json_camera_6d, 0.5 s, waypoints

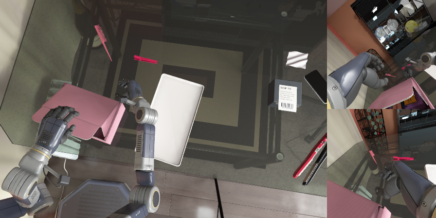R -196 -87 1173, -74 -2 68, 26 -93 25, 34, tips 15 23 124, 21 72 125, 4 71 126, -12 72 121, -27 74 110. L -292 39 857, 21 -30 93, -28 89 35, 34, tips 15 -22 124, 21 -71 125, 4 -71 125, -13 -71 121, -28 -74 109. Base. Camera 1919, -1 -27 -96
{"right": {"position": [-0.196, -0.087, 1.173], "rotation": [-0.626, -0.361, -0.691, 0.257, -0.932, 0.254], "gripper": 0.034, "thumb": [0.015, 0.023, 0.124], "index": [0.021, 0.072, 0.125], "middle": [0.004, 0.071, 0.126], "ring": [-0.012, 0.072, 0.121], "little": [-0.027, 0.074, 0.110]}, "left": {"position": [-0.292, 0.039, 0.857], "rotation": [0.935, 0.339, -0.102, -0.284, 0.891, 0.354], "gripper": 0.034, "thumb": [0.015, -0.022, 0.124], "index": [0.021, -0.071, 0.125], "middle": [0.004, -0.071, 0.125], "ring": [-0.013, -0.071, 0.121], "little": [-0.028, -0.074, 0.109]}, "base": [0.000, 0.000, 0.000]}

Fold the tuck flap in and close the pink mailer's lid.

{"right": {"position": [-0.202, -0.073, 1.168], "rotation": [-0.628, -0.357, -0.692, 0.249, -0.934, 0.256], "gripper": 0.034, "thumb": [0.015, 0.022, 0.124], "index": [0.021, 0.072, 0.125], "middle": [0.004, 0.071, 0.126], "ring": [-0.012, 0.072, 0.122], "little": [-0.027, 0.074, 0.110]}, "left": {"position": [-0.315, 0.118, 0.906], "rotation": [0.938, 0.333, -0.093, -0.202, 0.748, 0.632], "gripper": 0.034, "thumb": [0.015, -0.022, 0.124], "index": [0.021, -0.071, 0.125], "middle": [0.004, -0.071, 0.125], "ring": [-0.013, -0.071, 0.121], "little": [-0.027, -0.074, 0.109]}, "base": [0.000, 0.000, 0.000]}
